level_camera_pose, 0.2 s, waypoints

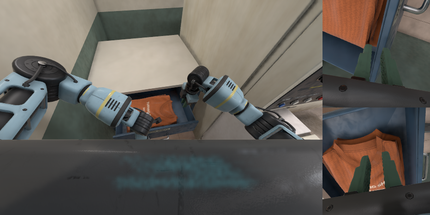R 133 509 392, -11 99 7, 19 9 -98, 20. L -123 554 249, -25 92 31, 14 35 -93, 16. Base. Head 0 54. Camera 713, 0 81 58, 100 0 0
R533627348489599507519509402020 L469639312475592531514535407016 B500500500 E500500

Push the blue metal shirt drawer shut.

L474640308476588540513544411012
